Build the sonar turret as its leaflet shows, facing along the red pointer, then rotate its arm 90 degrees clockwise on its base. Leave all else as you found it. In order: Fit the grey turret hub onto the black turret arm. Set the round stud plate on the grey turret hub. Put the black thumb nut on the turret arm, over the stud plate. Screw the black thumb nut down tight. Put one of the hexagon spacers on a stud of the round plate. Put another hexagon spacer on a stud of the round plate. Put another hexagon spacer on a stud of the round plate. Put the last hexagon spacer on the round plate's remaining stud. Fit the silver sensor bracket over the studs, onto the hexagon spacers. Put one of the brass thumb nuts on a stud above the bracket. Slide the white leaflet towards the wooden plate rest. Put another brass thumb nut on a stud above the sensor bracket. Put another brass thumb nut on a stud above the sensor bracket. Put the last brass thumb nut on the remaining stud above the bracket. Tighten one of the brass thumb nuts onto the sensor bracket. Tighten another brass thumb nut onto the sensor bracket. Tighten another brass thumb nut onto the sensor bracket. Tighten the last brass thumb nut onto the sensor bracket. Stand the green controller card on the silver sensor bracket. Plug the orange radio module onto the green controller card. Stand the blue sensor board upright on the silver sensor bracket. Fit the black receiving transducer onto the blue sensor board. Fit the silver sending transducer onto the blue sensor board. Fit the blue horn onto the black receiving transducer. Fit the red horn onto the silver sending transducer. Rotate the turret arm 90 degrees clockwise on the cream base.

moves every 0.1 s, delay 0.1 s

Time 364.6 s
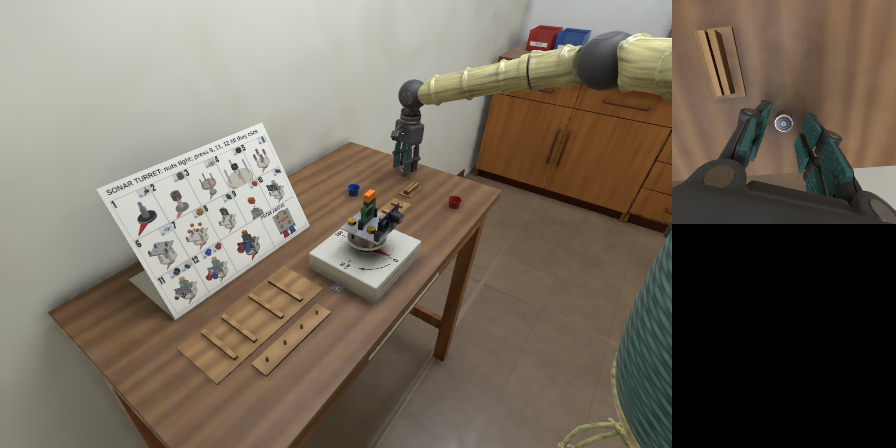C536 R557653542500600500450500587042e642554468

hold
hold
hold
R500500500500500500460
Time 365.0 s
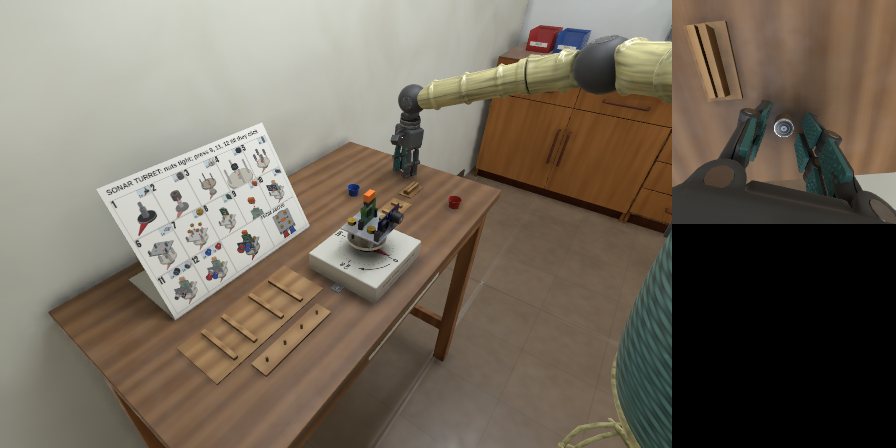C536 R557655542500600500451500587042e642555468

R500500500500500500460
R500499500500500500461
R499499499
R499499499
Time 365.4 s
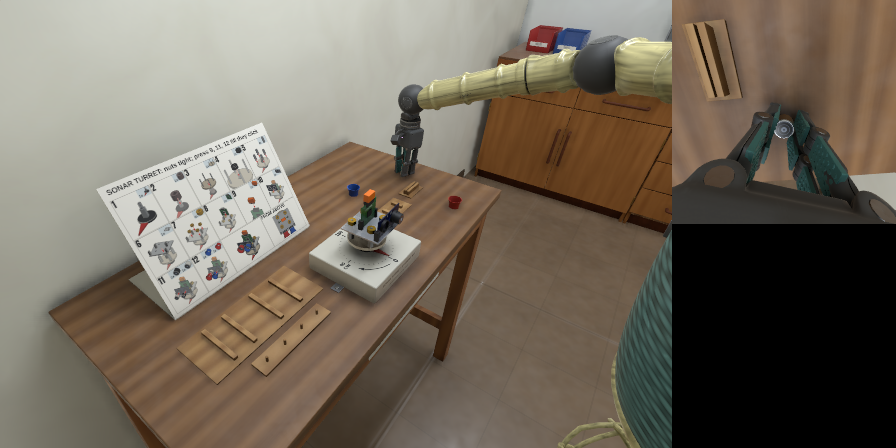C536 R557655542500600500451500587021e642555468

R499492499
R499481500
R499467493503500501500
R498457482505499502500
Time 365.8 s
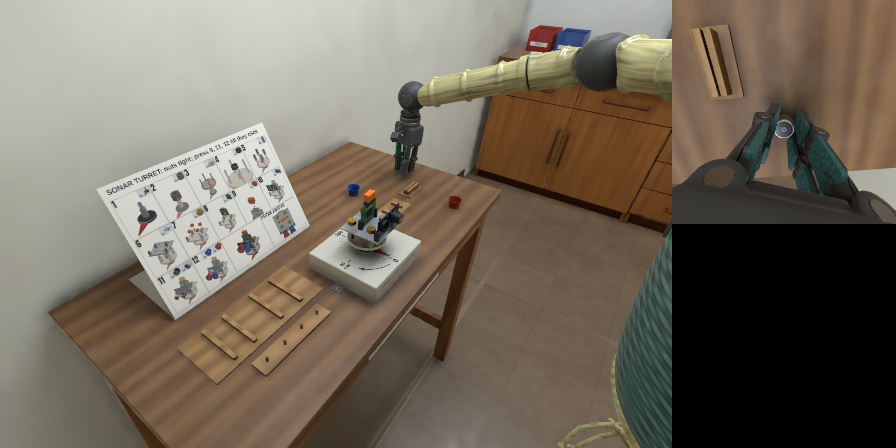C536 R557650542500600501451500587021e646550469

R496457470509497503500
R494467459513496504500e544475502
R492475450516495505500
R491477443518495506500
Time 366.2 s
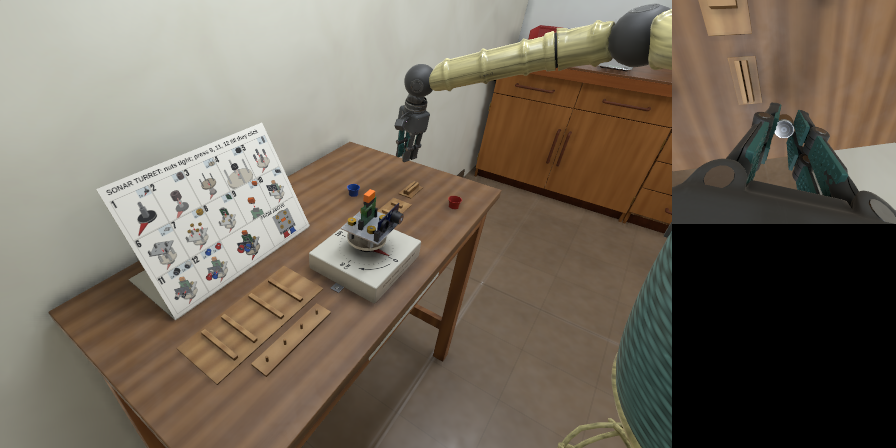C536 R555636530496599515448485584021e659540470

R491477439518494507500
R490478437518494509500
R489477438518493511500
R490478438518493512500
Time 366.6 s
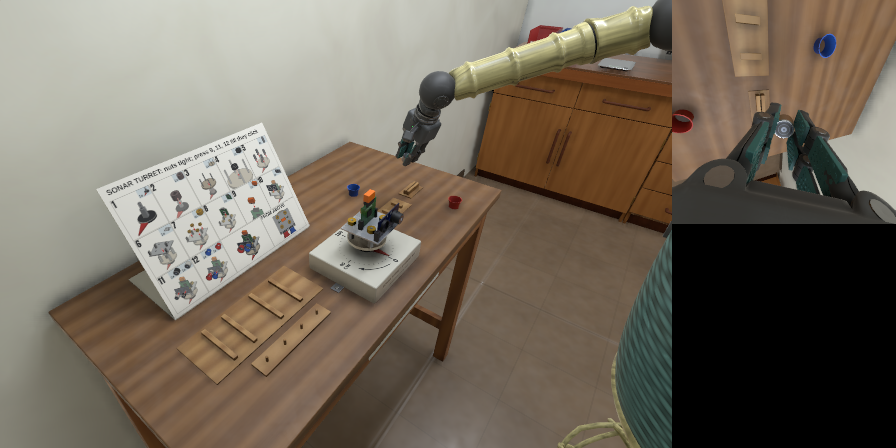C536 R550624501481588543445454569021e675532469

R491478439517493512500
R490479438517493513500
R489478438516493514500e506525498
R489477437515493516500e503530498
